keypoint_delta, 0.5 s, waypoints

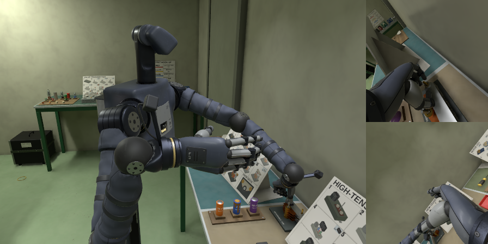R 109 201 510, 62 4 79, 79 1 -62, 96, tips 15 -12 123, 21 106 124, 4 106 125, -13 107 122, -28 104 102. L 453 664 906, 12 99 -2, -4 -2 -100, 19, tips 17 -22 106, 17 -69 108, 7 -44 73, -10 -40 64, -21 -38 57. Base. Camera 711, 0 32 95, 100 0 0

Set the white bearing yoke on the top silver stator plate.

R500500500 L495326512447482444478500424t500497500i500501500m500500500r500500501l500500502 B500500500
